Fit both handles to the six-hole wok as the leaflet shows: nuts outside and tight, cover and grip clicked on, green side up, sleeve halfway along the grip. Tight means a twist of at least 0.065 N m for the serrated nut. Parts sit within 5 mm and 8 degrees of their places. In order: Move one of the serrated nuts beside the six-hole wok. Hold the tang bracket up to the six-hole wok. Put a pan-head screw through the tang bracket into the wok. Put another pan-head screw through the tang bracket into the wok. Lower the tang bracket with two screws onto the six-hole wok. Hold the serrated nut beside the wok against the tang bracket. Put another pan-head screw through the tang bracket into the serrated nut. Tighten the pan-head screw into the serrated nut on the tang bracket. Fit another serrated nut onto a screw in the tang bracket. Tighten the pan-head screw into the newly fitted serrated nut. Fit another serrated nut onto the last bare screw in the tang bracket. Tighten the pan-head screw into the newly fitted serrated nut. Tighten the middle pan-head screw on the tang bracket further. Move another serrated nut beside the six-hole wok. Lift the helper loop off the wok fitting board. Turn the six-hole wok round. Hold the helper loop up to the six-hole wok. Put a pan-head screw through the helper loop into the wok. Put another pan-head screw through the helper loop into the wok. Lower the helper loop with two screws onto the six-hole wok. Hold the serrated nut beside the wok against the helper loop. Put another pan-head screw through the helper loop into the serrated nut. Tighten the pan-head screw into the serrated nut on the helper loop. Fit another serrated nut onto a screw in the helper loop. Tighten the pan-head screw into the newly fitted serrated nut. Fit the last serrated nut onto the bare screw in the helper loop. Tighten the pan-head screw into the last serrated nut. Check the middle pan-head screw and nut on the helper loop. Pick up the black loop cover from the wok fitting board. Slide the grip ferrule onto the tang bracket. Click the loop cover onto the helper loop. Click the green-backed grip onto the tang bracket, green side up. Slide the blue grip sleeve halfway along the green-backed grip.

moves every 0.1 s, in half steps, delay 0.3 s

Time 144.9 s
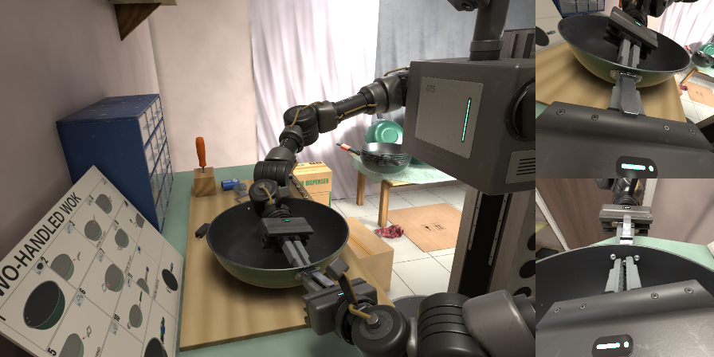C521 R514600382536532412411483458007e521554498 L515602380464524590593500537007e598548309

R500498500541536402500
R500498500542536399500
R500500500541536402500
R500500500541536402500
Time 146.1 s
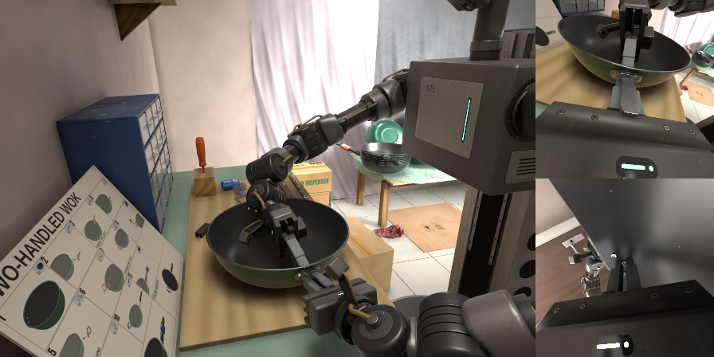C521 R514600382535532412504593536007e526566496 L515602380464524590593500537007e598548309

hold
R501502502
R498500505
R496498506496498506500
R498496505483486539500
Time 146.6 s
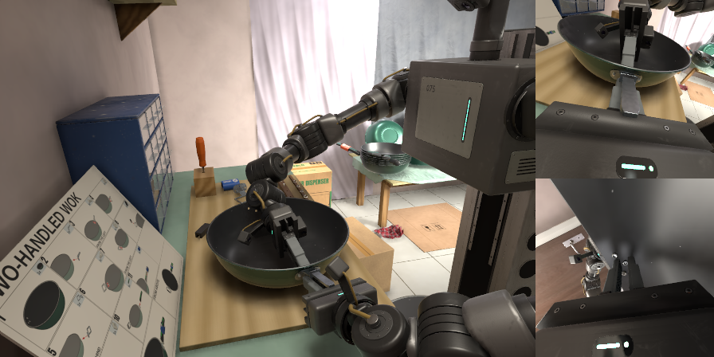C521 R514599382535532412504593536012e526565496 L515602380464524590593500537007e598548309

R499498503468472574500
R500500500460466595500
R500500500458464599500
R501500502458464599500
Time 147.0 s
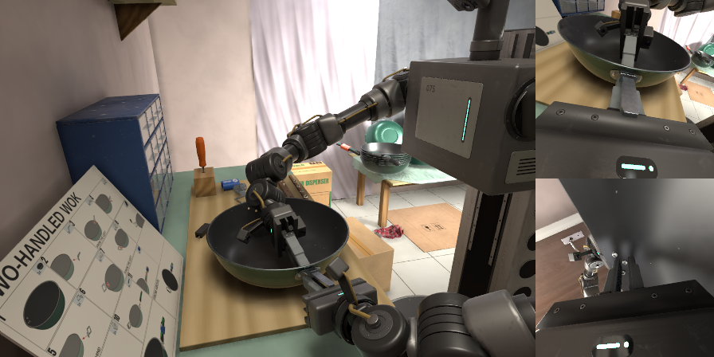C521 R514599383535532412500594534012e525565497 L515602380464524590593500537007e598548309

R501498502458464599500
R500500500458464599500
R500500500458464599500
R500500500458464599500
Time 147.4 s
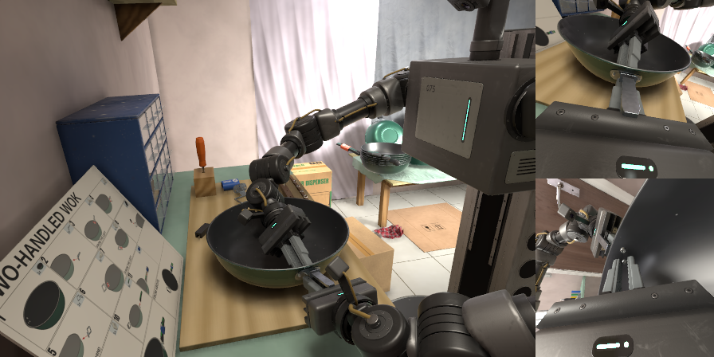C521 R514599383535532412430571498012e523560499 L515602380464524590593500537007e598548309

R500498500458464599500
R500498500458464599500
R500500500458464599500
R501500502459464598500
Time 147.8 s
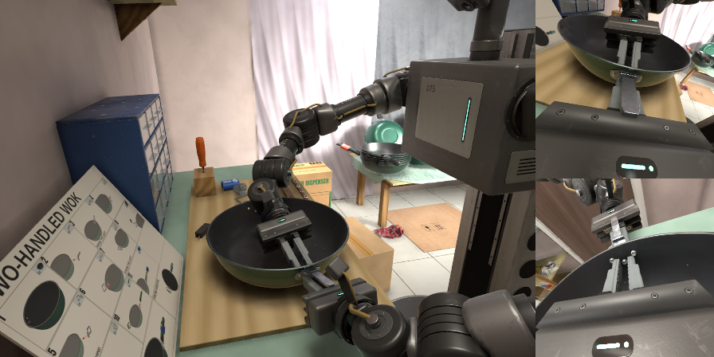C521 R514599383535532412407504464012e521556499 L515602380464524590593500537007e598548309

R501500502459464598500
R500498500458464599500
R500500500461466591500
R501502497473478561500
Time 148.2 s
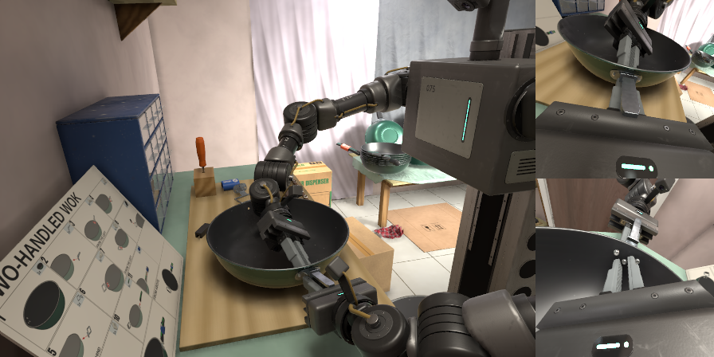C521 R514599383535532412434442453012e521551498 L515602380464524590593500537007e598548309

R504504494
R504502494
hold
hold
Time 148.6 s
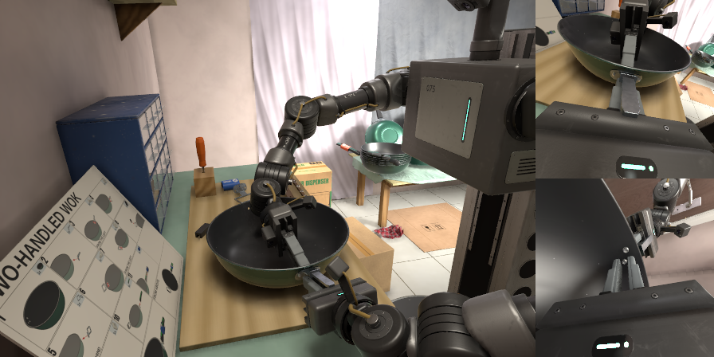C521 R514599383536532412500406466012e521547495 L515602380464524590593500537007e598548309

R500500500500500500500
R500500500500500500488
hold
hold
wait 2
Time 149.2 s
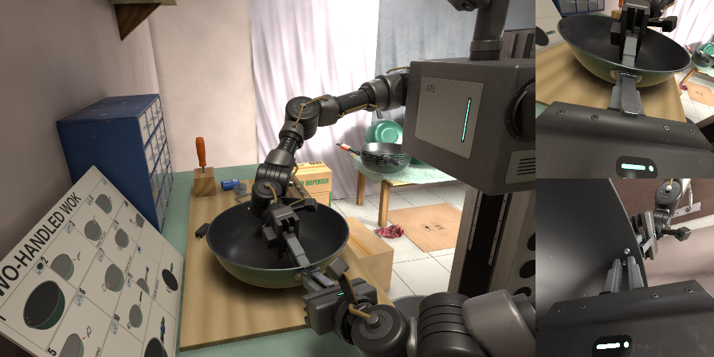C521 R514600382536531412502406467012e521548494 L515602380464524590593500537007e598548309

hold
R502500499509508481500
R502500499524520443500
R500500500537532413500
R500498500541536402500
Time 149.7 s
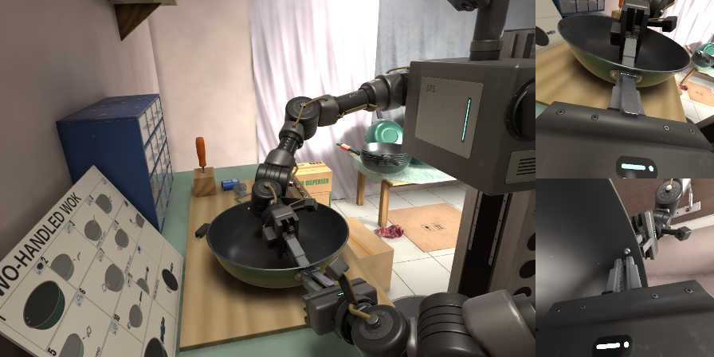C521 R514600382536532412502406467008e521548494 L515602380464524590593500537007e598548309

R500498500542536401500
R500498500541536402500
R500500500541536402500
R500500500541536402500
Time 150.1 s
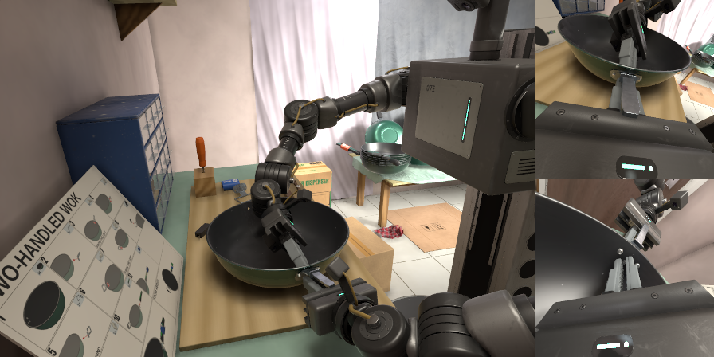C521 R514600382535532412449428453008e521550497 L515602380464524590593500537007e598548309

R500498500542536399500
R500498500542536399500
R500498500542538401500
R500500500541536402500
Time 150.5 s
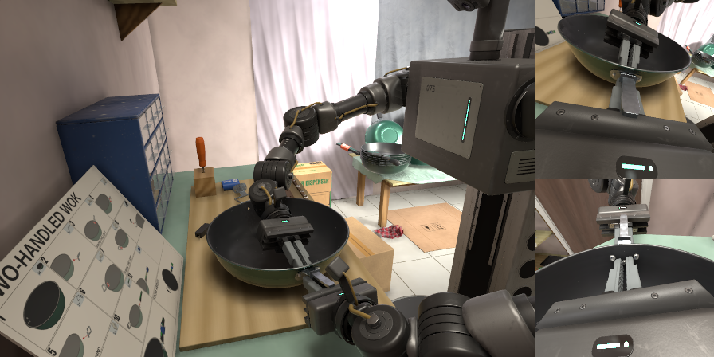C521 R514600382536532412408493460008e522555498 L515602380464524590593500537007e598548309

R500500500541536402500
R500500500542536399500
R500498500542536401500
R500498500542538401500
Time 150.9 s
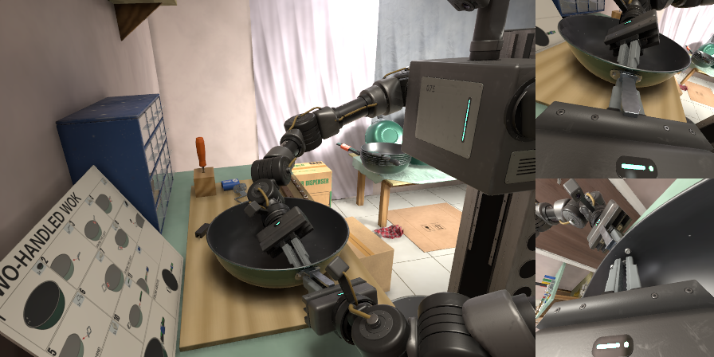C521 R514600382535532412423563492008e523560498 L515602380464524590593500537007e598548309

R500500500532530421500
R500500500516516458500
hold
hold
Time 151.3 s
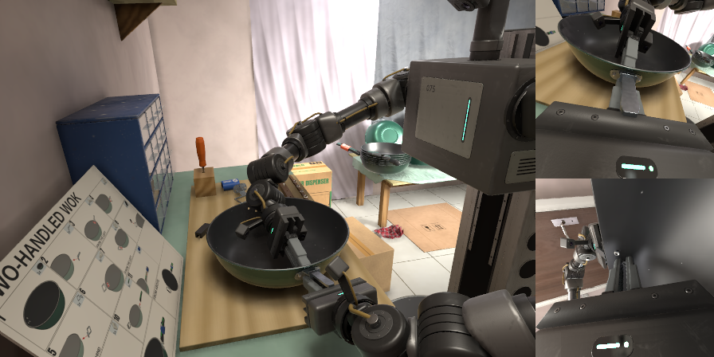C521 R514600382536533412485595529008e525564496 L515602380464524590593500537007e598548309

L501500502500500500510
L501500502500500500507
hold
hold
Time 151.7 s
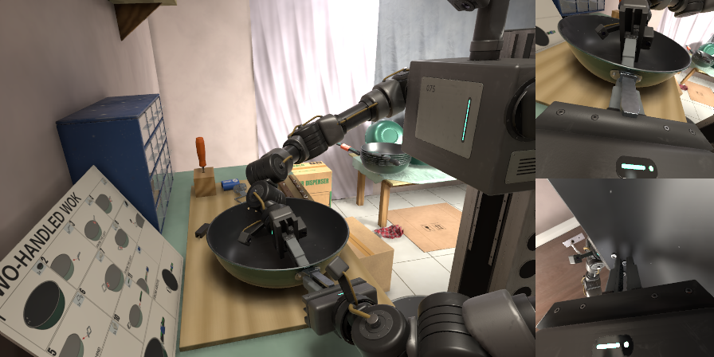C521 R514600382536532412505593536008e526566496 L515602380464524590593500537007e598548309

L498500501501500502500
L498500501511500506500
L499500503522500510500
L499500503527500512500
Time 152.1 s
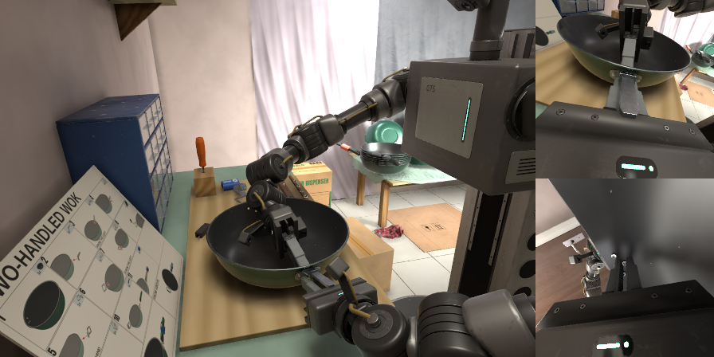C521 R514600382535532412505593535008e526566496 L515602380464524590593500537014e598548309

L499500503527500512500
L501500502519500507500
hold
hold
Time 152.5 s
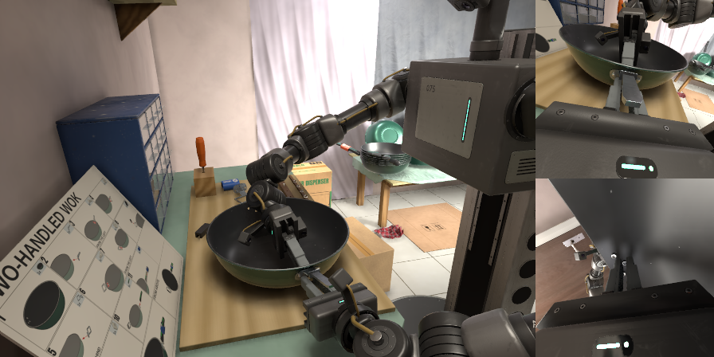C521 R514600382535532412504593536008e526566496 L515602380463511592593500537014e598555311

hold
R500498500500500500510
R500498500500500500505
hold
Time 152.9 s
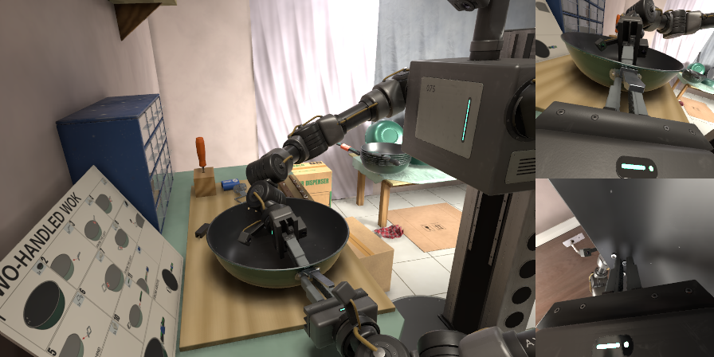C521 R514600382535532412504593536008e526566496 L515602381463503593593500537014e598560312

hold
hold
hold
hold
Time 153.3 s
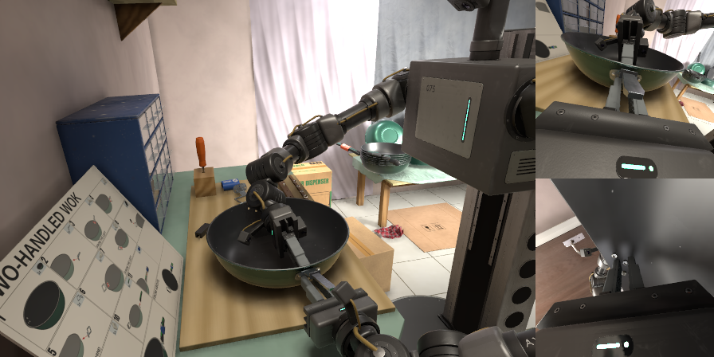C521 R514599382535532412504593536013e526566496 L515602381463503593593500537014e598560312

hold
R494496511 L515504471
R490492522498498505500 L530508442
R491494519486488535500 L551506419
R499496507473476565500 L569502420
R501500502465470582500 L591494436
R500498500463468586500 L601486462501500497506
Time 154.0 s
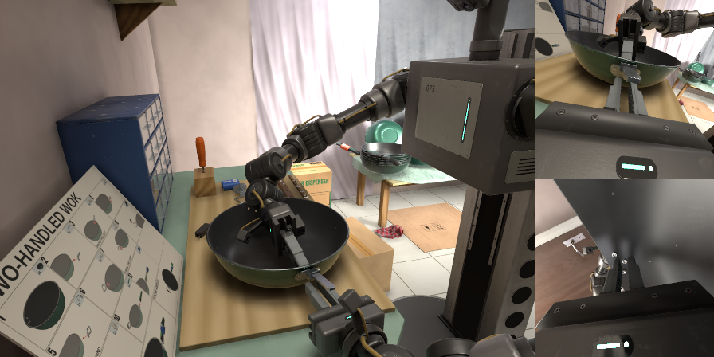C521 R513599384535532412503594535013e525566498 L517602375463503593593500537014e602559311

R501500502463468587500 L581468493500502485500
R501498502463468587500 L550450517497502470500
R501500502463468586500 L530442528498502461500
R498500501463468586500 L526446528497500460500
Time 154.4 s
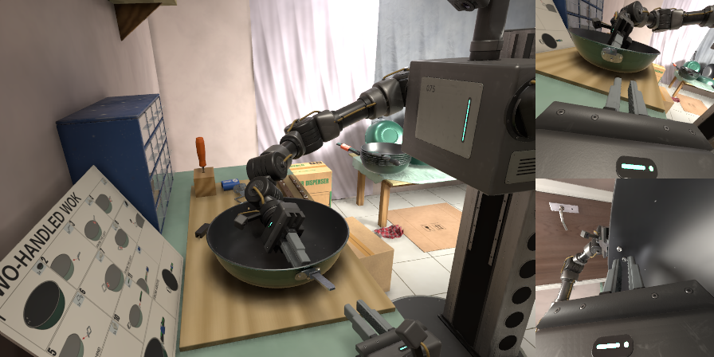C521 R513599385536532412451586511013e523562500 L534602362462503593593499538019e616554305

R500500500464470585500 L522452529497500460500
R499492503466472580500 L518456534495498460500
R494458516478482552500 L513462542495498460500
R487420530490492522500 L510468550495496460500
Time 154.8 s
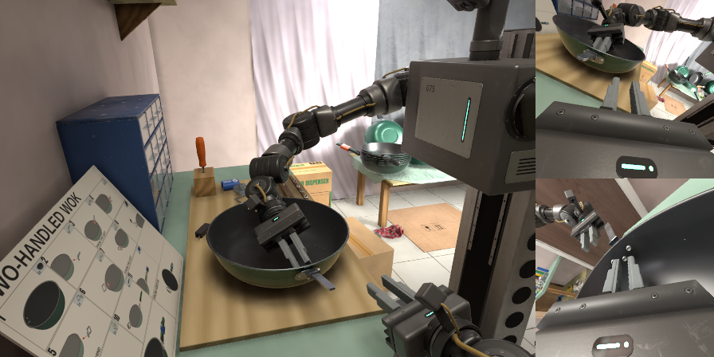C521 R513599386536532412411541478013e521558501 L542592366464513592590478538020e627543302

R483404545 L506470561495494460500
R480414558499500498500 L502476567495492460500
R476436577499502498500 L498480572495492460500
R473452594499502498500 L492484574495492460500e448488502
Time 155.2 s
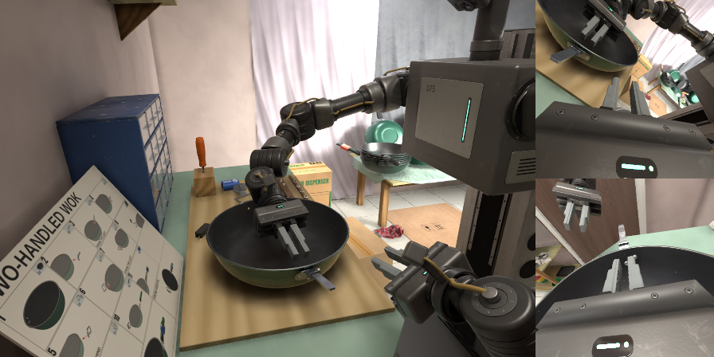C521 R512591388535532412407500463013e519550506 L545584374468526591580455541020e630538301

R469466605499502498500 L492486572494490463500e445484506
R469472609499502498500 L494486573494488463500
R470474611499502498500 L495488571493488461500
R472474610497502499500 L493488570491488462500
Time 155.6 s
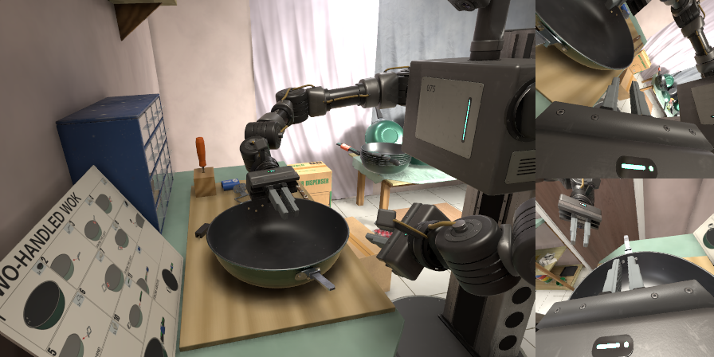C521 R507577403534531411407500464013e516541522 L545580388472538588562437547020e624536302

R471476608497502499500 L493492570492486464500
R469476609499502498500e522478585 L493496570492484464500
R469474609500504500500e525472583 L492498568492484464500
R471474608 L492500568490482465500
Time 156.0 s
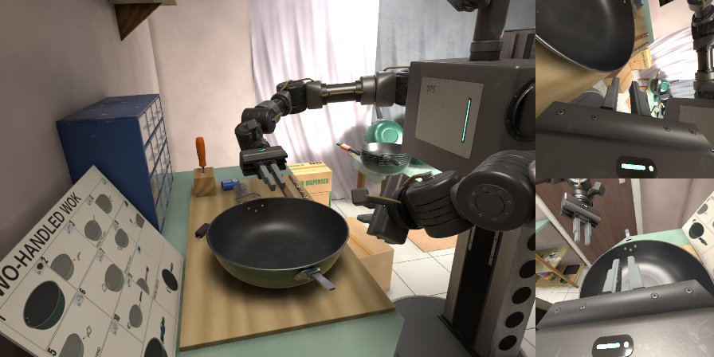C521 R501571425532530410406500466013e517538542 L544577402476550584539426555020e610533304

R470476611497502499500 L490506569491482467500
R470476611497502499500 L487512568491480467500
R469476609499502498500 L486516566489480467500
R469474609500502500500 L486518566488478468500
